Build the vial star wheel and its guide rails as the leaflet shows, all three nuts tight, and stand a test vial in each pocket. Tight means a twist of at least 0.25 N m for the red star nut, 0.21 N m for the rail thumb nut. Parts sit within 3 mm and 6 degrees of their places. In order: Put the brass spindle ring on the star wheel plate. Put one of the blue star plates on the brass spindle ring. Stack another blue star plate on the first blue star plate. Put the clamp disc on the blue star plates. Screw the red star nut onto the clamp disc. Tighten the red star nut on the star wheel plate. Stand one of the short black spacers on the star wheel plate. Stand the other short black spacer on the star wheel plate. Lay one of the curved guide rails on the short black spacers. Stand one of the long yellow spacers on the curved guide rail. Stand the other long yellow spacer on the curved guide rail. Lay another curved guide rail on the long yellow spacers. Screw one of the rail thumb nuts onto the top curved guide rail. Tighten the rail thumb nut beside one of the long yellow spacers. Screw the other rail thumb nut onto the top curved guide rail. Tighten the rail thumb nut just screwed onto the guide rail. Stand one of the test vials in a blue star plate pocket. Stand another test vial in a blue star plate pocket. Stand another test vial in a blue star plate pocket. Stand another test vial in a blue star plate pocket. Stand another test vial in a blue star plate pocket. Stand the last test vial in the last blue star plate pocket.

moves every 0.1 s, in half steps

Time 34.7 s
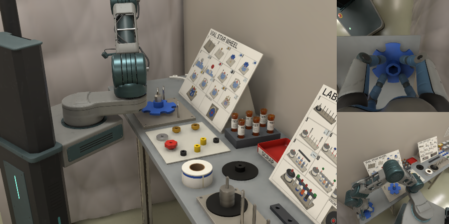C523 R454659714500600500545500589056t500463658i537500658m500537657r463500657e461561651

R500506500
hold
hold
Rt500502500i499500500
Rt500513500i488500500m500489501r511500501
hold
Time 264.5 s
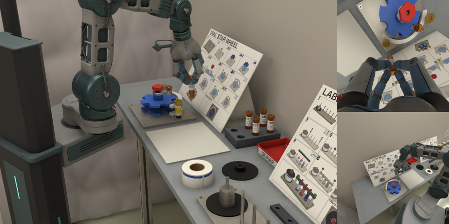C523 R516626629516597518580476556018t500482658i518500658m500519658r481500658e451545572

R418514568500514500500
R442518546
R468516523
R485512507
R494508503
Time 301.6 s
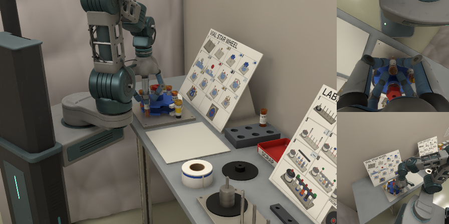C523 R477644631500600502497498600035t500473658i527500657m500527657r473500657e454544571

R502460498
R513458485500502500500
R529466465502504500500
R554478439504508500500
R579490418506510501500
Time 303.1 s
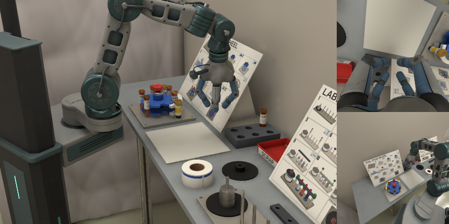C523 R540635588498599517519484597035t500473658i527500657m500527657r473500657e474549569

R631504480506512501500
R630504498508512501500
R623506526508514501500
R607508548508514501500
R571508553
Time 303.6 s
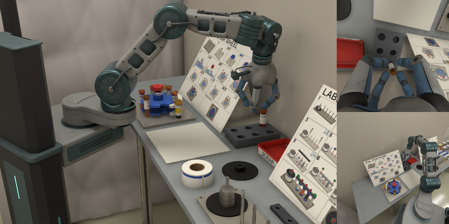C523 R571636589498597523530479593035t500473658i527500657m500527657r473500657e506564572

R540508542
R516506525
R507506509
R502504504
hold
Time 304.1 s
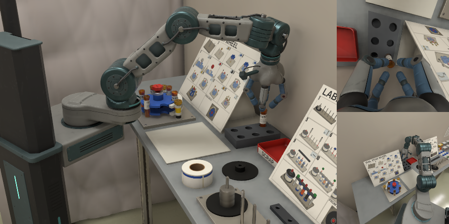C523 R576638595498597524531478592035t500473658i527500657m500527657r473500657e511567576

R500500502
hold
hold
R500502502504502496500e491500485
R502506500511502487500
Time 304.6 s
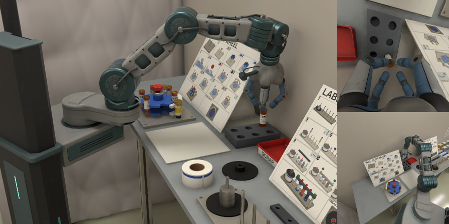C523 R577638595499597525531477592035t500473658i527500657m500527657r473500657e510567575

R500510496513502487500
R500510498
R500512504502500498500
R500512502
R498510496
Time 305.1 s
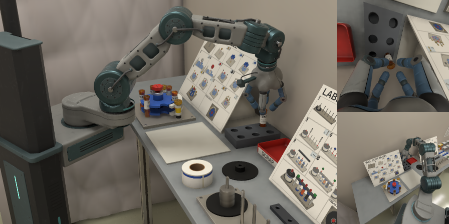C523 R577641595505595530530470590035t500473658i527500657m500527657r473500657e506566571

R500512498
R500512502
R500512502
R500510500
R500512498
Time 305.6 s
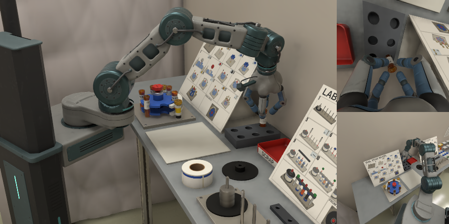C523 R577644595505595530531470590035t500473658i527500657m500527657r473500657e506567571

R500510500
R500508500
hold
hold
hold
Rt500510500i491500500m500491500r510500500
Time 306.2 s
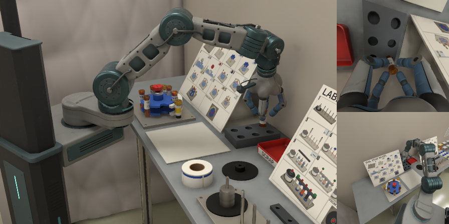C523 R577646595506595530531470590034t500474658i527500657m500527657r473500657e506567571

Rt500513500i488500500m500489500r512500500
Rt500509499i488500500m500489500r511500500
Rt500501499i495500500m500501500
Rt500506497i495500497m500494497r505500497
Rt500510495i490500493m500488493r511500493
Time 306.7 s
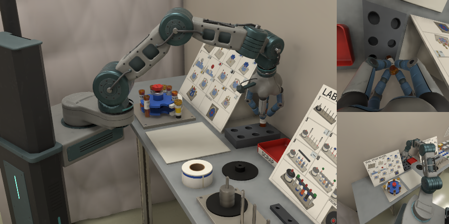C523 R577646595506595530531470590022t500481658i519500658m500522658r481500659e506567571

Rt500513494i484500491m500481491r516500490
Rm500482491r516500491
R500492502
R500476502
R498464500
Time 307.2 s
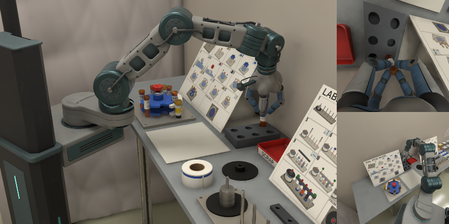C523 R577643595506595530531470590020t500482658i519500657m500520658r482500657e506566571

R493460493
R480464484502502500500
R461472472502506500500
R438478466500508500500
R423480473500510500500
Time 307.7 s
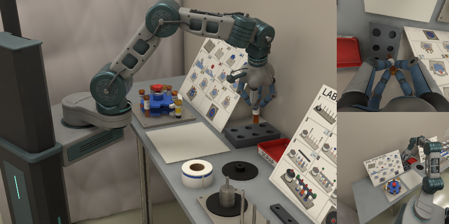C523 R567635589508595530534469589019t500482658i519500657m500520657r482500657e497560568

R411480490500508500500
R398478510500508502500
R388476525500510502500
R383476537500510502500e384462503
R384478547500508502500e384470503
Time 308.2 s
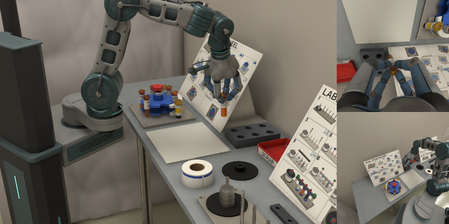C523 R540629594511595529542469585019t500482658i519500657m500520657r482500657e469547568

R385480555500508502500e390478502
R387482561500508502500
R390486565500508502500
R392490571500508502500
R395496576500508502500
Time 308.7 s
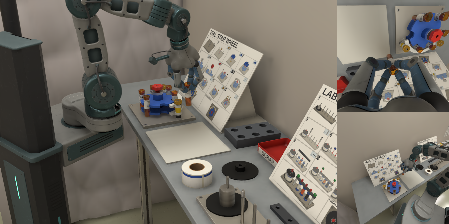C523 R511626611513595528549469582019t500482658i519500657m500520657r482500657e441544567

R399504580500508502500
R407512579500508502500
R426516567
R456514542
R480510520502500502500
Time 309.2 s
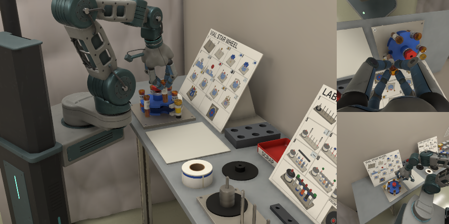C523 R493629626514595527553469579019t500482658i519500657m500520657r482500657e437549556

R493506509
R498506502
Re501478512
hold
hold
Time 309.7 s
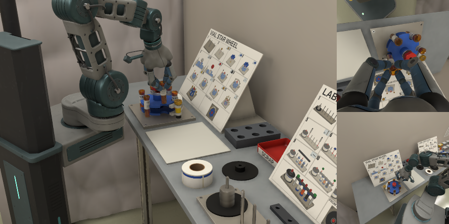C523 R492630627514595528553469579019t500482658i519500657m500520657r482500657e438546557

hold
hold
hold
R500502500494500503500
R500506500490500503500
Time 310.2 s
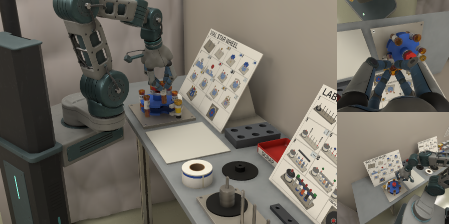C523 R492630627513595527553470579019t500482658i519500657m500520657r482500657e439546557

R500518500492500503500
R498530500
R500540500498500500500t500511495i484500491m500484492
R500546500e510490523
R500540500
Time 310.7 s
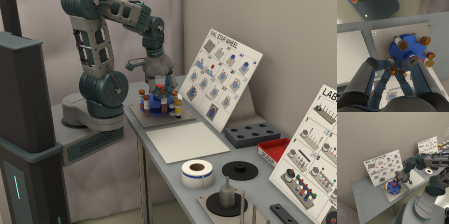C523 R492640627512597523553475581019t500482658i519500657m500520657r482500657e443545562

R496530502
R499520506
R498514504
R498508502e499498510
R500508500e497498510
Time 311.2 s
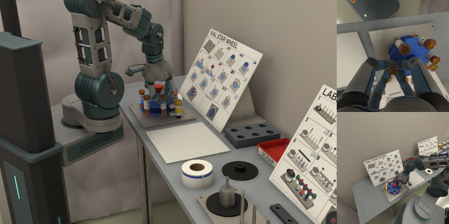C523 R492644628512597523553474581019t500482658i519500657m500520657r482500657e444544565

R500506500
hold
R500500500
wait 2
Rt500505498i492500496m500492496r508500496
Rt500499500i501500500m500499500r501500500
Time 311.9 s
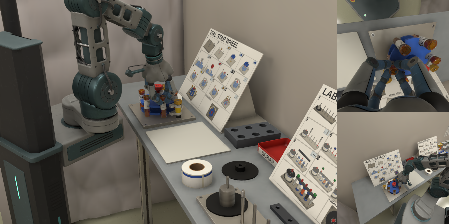C523 R492645628512597523553474581019t500482658i519500657m500520657r482500657e444544565

Rt500498500i502500500m500502500r498500500
Rt500496500i504500500m500504500r496500500
Rt500494500i505500500m500506500r494500500
Ri505500500
Ri502500500m500501500r497500500
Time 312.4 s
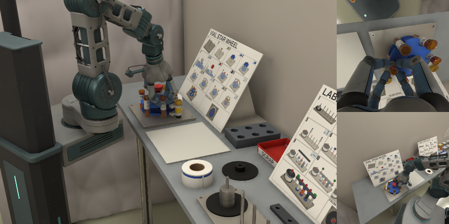C523 R492645628512597523553474581032t500475658i524500657m500526658r476500658e444544565

Rt500500499
R500498500
R500496500
R500484500
R500468500
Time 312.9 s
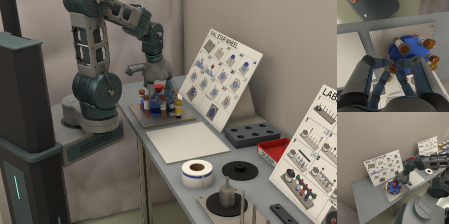C523 R492642627512597523553474581031t500475657i525500657m500525657r475500658e444544565

R500458500
R500458500
R500468500
R500484502
hold
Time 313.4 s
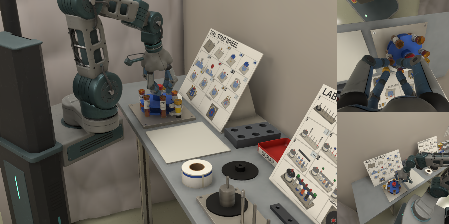C523 R492635628512597523553474581031t500475657i525500657m500525657r475500658e441545561

hold
R500500500
R500498500t500493500i506500500m500506500r494500500
R498488500500498500500t500481500i518500500m500518500r482500500
R492476499496494500500t500471500i530500500m500529500r471500500
R476456498488476501500t500469501i534500500m500534500r466500500
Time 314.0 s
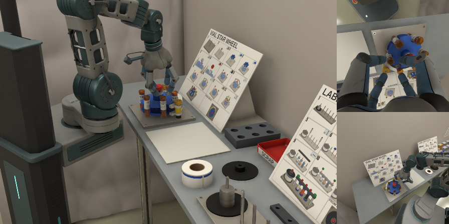C523 R491633627512597523552474581052t500464657i534500657m500535658r466500658e440545561

R460442498478458502500t500477500
R451438497474450502500
R452444499474448504500
R460454498478452506500
R468464499481462508500
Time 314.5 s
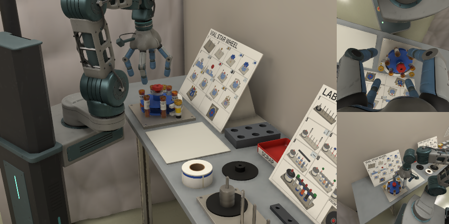C523 R480618626503600507515493599110t500435657i564500657m500564658r436500658e444546558

R476474498486474505500
R484484500492484503500e505498510
R492492499
R496496498
hold
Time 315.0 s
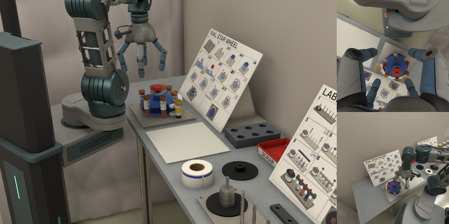C523 R476614626501600500502500600110t500435657i564500657m500564658r436500658e446545560

hold
hold
hold
hold
hold
